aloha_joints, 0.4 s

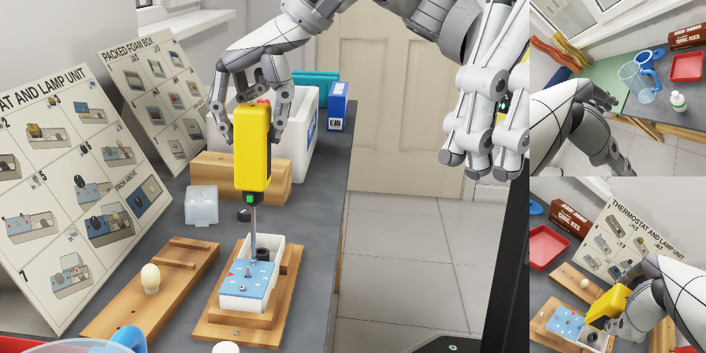R joints 112 45 -93 97 -95 97 -61, 591 -97 239, -1 0 -100, 66 -75 -1, 36, tips 14 23 134, 26 75 135, 7 76 135, -11 47 60. L joints 63 54 -18 120 63 -115 55, 618 270 339, 0 0 -100, -100 0 0, 104, tips 9 10 133, 25 -112 135, 6 -113 135, -11 -113 131. Torso joints 581. Base. Camera 947 449 443, -52 -76 -38, -82 57 0
[1.092, 0.935, -0.310, 2.101, 1.093, -2.015, 0.957, 1.00, 0.009, 0.010, 0.133, 0.025, -0.112, 0.135, 0.006, -0.113, 0.135, -0.011, -0.113, 0.131, 1.962, 0.791, -1.622, 1.700, -1.665, 1.693, -1.063, 0.35, 0.014, 0.023, 0.134, 0.026, 0.075, 0.135, 0.007, 0.076, 0.135, -0.011, 0.047, 0.060, 0.581, 0.000, 0.000, 0.000]

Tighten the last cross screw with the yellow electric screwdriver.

[1.092, 0.933, -0.313, 2.097, 1.091, -2.013, 0.955, 1.00, 0.009, 0.010, 0.133, 0.025, -0.112, 0.135, 0.006, -0.113, 0.135, -0.011, -0.113, 0.131, 1.951, 0.787, -1.626, 1.703, -1.672, 1.686, -1.055, 0.20, 0.019, 0.055, 0.124, 0.023, 0.058, 0.131, 0.007, 0.061, 0.130, -0.011, 0.046, 0.060, 0.581, 0.000, 0.000, 0.000]
